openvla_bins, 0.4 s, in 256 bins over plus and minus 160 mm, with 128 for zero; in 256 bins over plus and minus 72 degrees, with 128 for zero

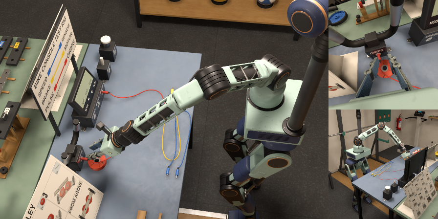R -288 169 1671, -64 32 70, 20 -81 55, 32. Base. Camera 1523, -4 -58 -81

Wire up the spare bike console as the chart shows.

176 84 131 133 140 150 59 128 128 128
